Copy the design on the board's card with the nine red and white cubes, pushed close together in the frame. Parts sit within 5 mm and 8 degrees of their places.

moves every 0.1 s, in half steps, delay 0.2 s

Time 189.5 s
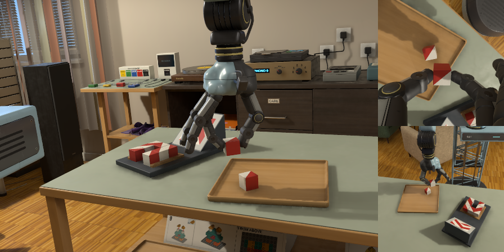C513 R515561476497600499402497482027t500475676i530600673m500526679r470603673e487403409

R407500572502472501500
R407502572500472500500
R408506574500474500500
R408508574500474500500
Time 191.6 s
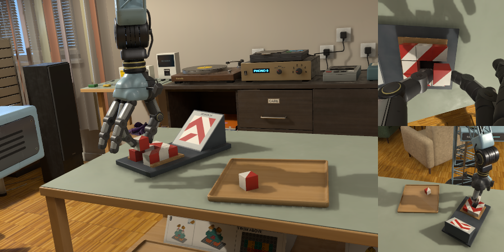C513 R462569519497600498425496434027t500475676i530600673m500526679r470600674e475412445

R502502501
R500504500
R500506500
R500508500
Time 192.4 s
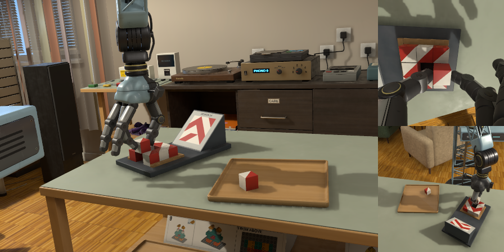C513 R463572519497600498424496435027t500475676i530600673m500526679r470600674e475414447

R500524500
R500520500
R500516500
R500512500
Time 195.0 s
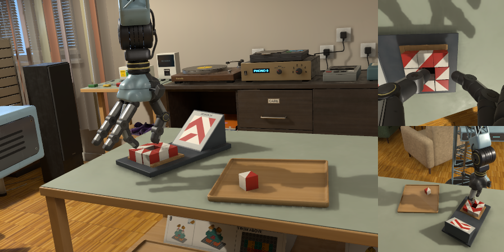C513 R467567515497600498415497447039t500468676i530622659m500530678r470625657e474410442

R578482438499564502500
R578488438499564502500
R580494439500566500500
R579498437498566499500
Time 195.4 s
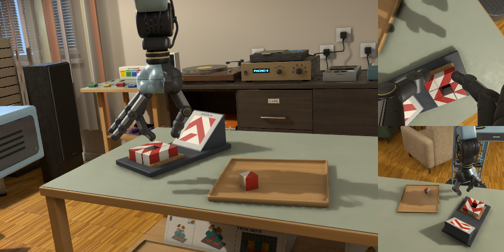C513 R483562503496600500401496488039t500468676i530622659m500530678r470625657e475403431

R579502437498566499500
R578506438500564500500
R578508438500564500500
R578510438498566499500
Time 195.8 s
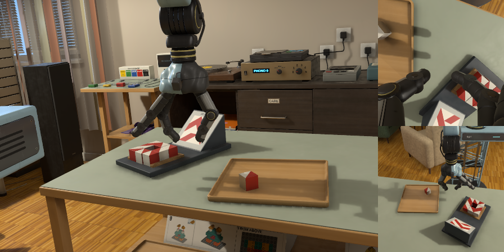C513 R499563491497600502406496534039t500468676i530622659m500530678r470625657e476401425

R580512439498566499500
R578516438498564499500
R573520440500560500500
R566520448500556500500
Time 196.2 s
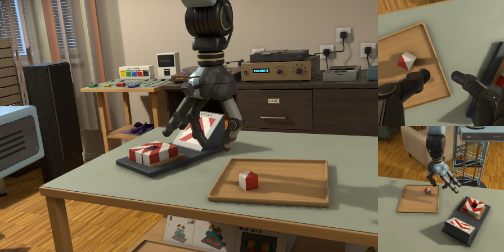C513 R515565478497600502431496572039t500468676i530622659m500530678r470625657e479401421

R554520457499546497500
R541520468499534497500
R525518480500522500500
R516512488500512500500
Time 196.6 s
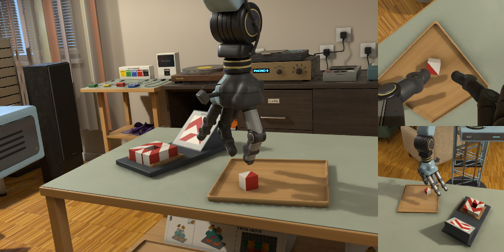C513 R526569469498600503458496591039t500468676i530622659m500530678r470625657e483404420

R505506496
hold
hold
hold
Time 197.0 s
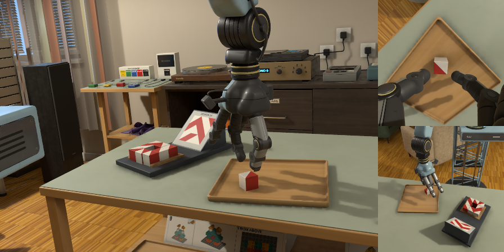C513 R528571468498600503463496593039t500468676i530622659m500530678r470625657e485405420

R502508501t500498500m500502500
R502518501
R502528501t500499500
R500532500
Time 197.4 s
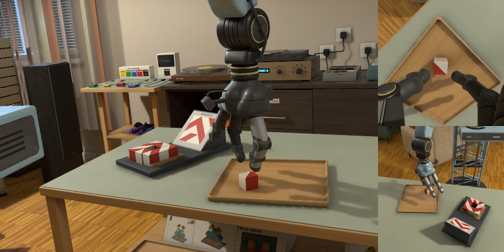C513 R528573468499600503463496593041t500467676i530622659m500531678r470625657e485406421

R500534500
R500534500
R500526500
R500514500
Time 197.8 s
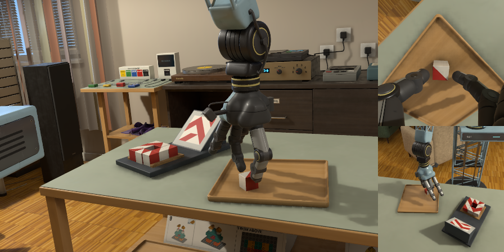C513 R528579468498600503463496593042t500466676i530622659m500532678r470625657e489410423

R500504500
hold
hold
hold
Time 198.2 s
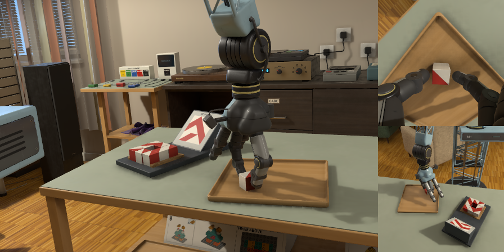C513 R528581468499600503463496593042t500466676i530622659m500532678r470625657e489412424

Rt500503500i500503498m500497500
Rt500504500m500495500
Rt500504500
Rt500504500m500495500
Rt500504500m500495500
Rt500504500m500495500
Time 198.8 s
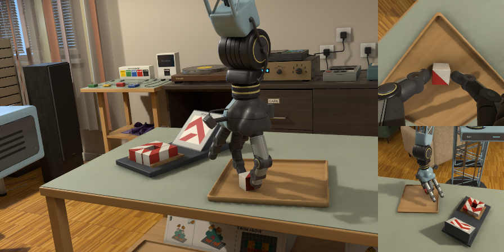C513 R528581468499600503463496593035t500469676i530624657m500528678r470625657e489412424

Rt500501500m500499500
Rt500502499i500499501m500496498r500499501
Rt500504499i500493506m500493498r500495504
Rm500493498r500492507
R497496501t500505499i500492506m500493498r500492506
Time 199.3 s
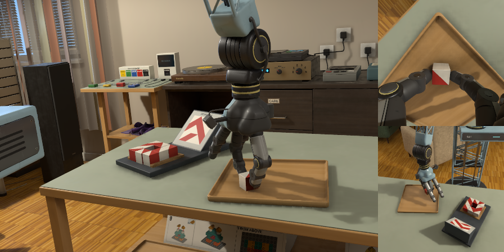C513 R528581468499600503463496593029t500472676i530624657m500524678r470624658e489412424

R495490502500496500500i500492506r500492506
R484484507500490500500i500492506r500493505
R472480514500480500500i500492505r500492505
R452476524500468500500i500492505r500492505
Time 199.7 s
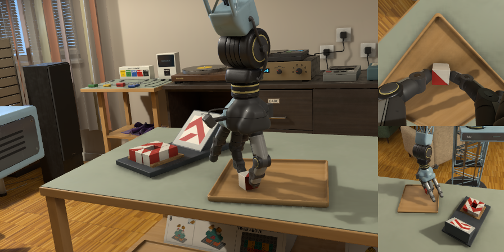C513 R528581468499600503462496592028t500473676i530616664m500524678r470615665e489411424

R434474532500456500500i500492505r500493504
R421474538500446500500i500492504r500493504
R415476541500440500500
R411480544500438500500
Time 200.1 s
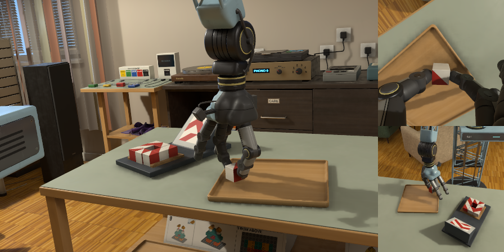C513 R517576473498600503440497580028t500473676i530605671m500524678r470605671e483406424

R408480545500438500500
R408482545499438502500r500498501
R409484543499438502500
R411488544500438500500
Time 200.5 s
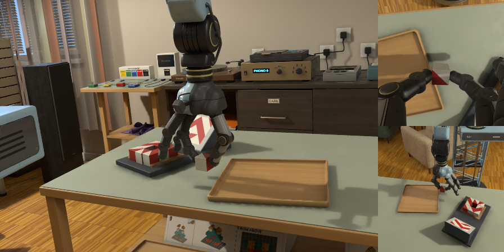C513 R499571482498600502412497547028t500473676i530600673m500524678r470602673e477402427

R408488545500438500500
R407490546499438502500
R410492546501438503500
R410496546501438503500
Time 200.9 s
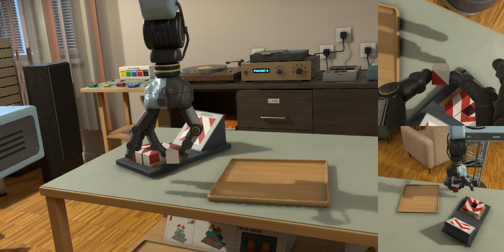C513 R481569491497600500400497506028t500473676i530600673m500524678r470600674e472401432

R408498545500438500500
R412502542500440500500
R418508539502444501500
R434514532501454503500
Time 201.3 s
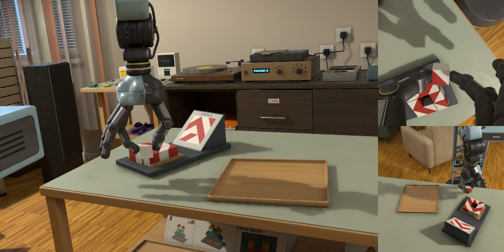C513 R463568500497600499407497463028t500473676i530600673m500524678r470600674e469403438

R450520524502466501500
R467520518500478500500
R483516509500490500500
R496508503
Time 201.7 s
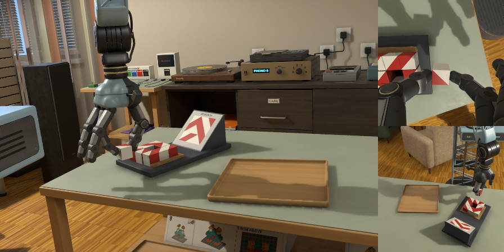C513 R450571506497600498422497437028t500473676i530600673m500524678r470600674e467407445

R500504500502500501500
hold
hold
hold
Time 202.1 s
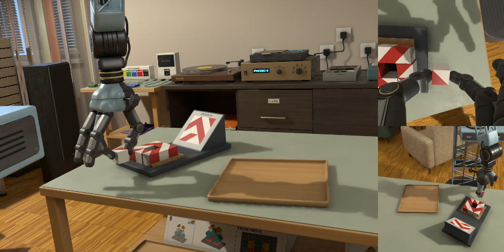C513 R449573507497600498424497435028t500473676i530600673m500524678r470600674e468408446

R501510498500498500500
R503518499500496500500
R505522503
R508518507
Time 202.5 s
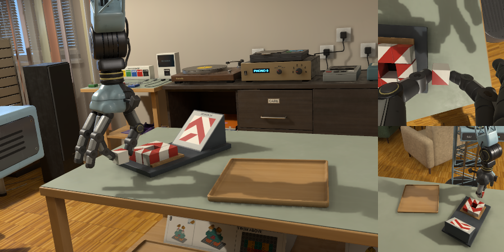C513 R449574507497600498425497434028t500473676i530600673m500524678r470600674e468408446

R511514509
R514508512
R517504514
R520500518
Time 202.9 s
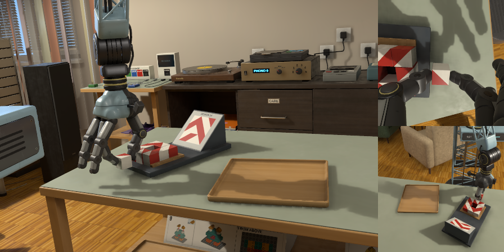C513 R451578509497600498426497433028t500473676i530600673m500524678r470600674e470412449

R521500516
R519500515
R515502513
R512502511
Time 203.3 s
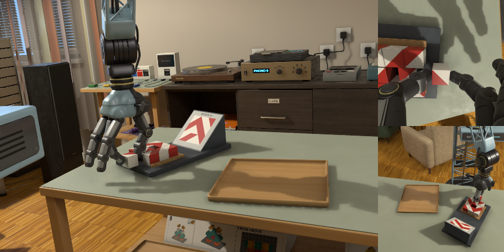C513 R455578512497600498425497433028t500473676i530600673m500524678r470600674e472414449

R508502509
R506502506
hold
hold
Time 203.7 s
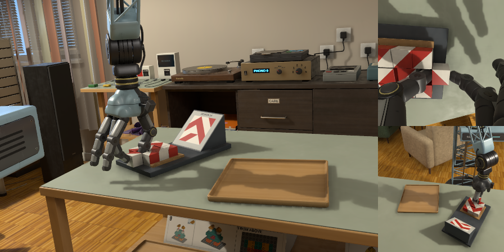C513 R457578514497600498425497433028t500473676i530600673m500524678r470600674e473415449

R500500500
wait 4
R499500502
hold
hold
hold
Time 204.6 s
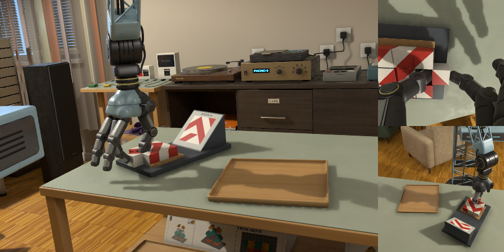C513 R457578514497600498425497433028t500473676i530600673m500524678r470600674e473415450

hold
Rt500502499m500497499
Rt500499500m500499500
Rm500501500
Rt500499500
Rt500499500m500501500
Rt500498500m500501500
Rt500498500m500502500
hold
R500496500
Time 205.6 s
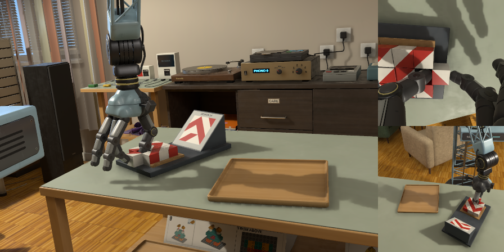C513 R457578514497600498425497433032t500470676i530600673m500526678r470600674e473415450

R500486500498500499500
R497470496i500506497r500506497
R491452492i500515491m500501500r500515491
R477452480i500518489r500516490
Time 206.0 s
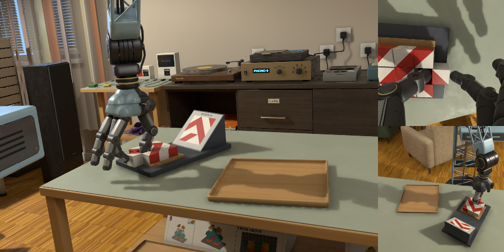C513 R457577514498600498425497433034t500469676i530600673m500527678r470600674e473413448

R461466467i500516489r500515490
R451492456i500510493r500511491
R448510454500502500500i500507495r500507494
R457526462r500505496
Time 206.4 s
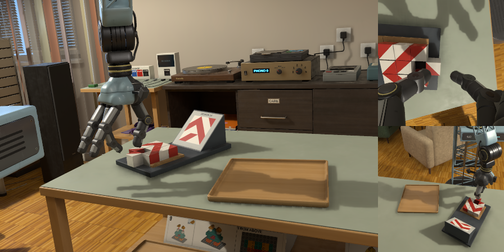C513 R451569509498600498425497434035t500469676i530619662m500528678r470619662e468406444

R473542475
R488546489i500502498
R497534496
R498516499
